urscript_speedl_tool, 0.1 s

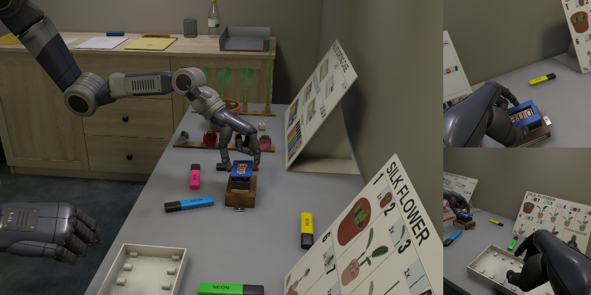R -214 416 532, 28 84 46, 95 -29 -5, 18, tips 15 24 124, 15 70 126, 7 44 74, -10 40 66, -22 39 60. L 45 476 893, 7 91 -40, -99 12 10, 26, tips 16 -19 124, 16 -76 126, 6 -45 63, -10 -43 56, -22 -42 51. Base. Camera 558, 0 43 90, 100 0 0

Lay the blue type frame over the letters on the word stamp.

speedl(in_tool([0.000, 0.000, 0.000, 0.00, 0.00, 0.00]), a=5) # right
rq_move(208) # right
set_thumb([0.000, 0.000, 0.000]) # right
set_index([0.000, 0.000, 0.000]) # right
set_middle([0.000, 0.000, 0.000]) # right
set_ring([0.000, 0.000, 0.000]) # right
set_little([0.000, 0.000, 0.000]) # right
speedl(in_tool([-0.003, -0.009, 0.002, 0.11, -0.01, 0.04]), a=5) # left
rq_move(225) # left
set_thumb([0.000, 0.000, 0.000]) # left
set_index([0.000, 0.000, 0.000]) # left
set_middle([0.000, 0.000, 0.000]) # left
set_ring([0.000, 0.000, 0.000]) # left
set_little([0.000, 0.000, 0.000]) # left
set_base([0.000, 0.000, 0.00])
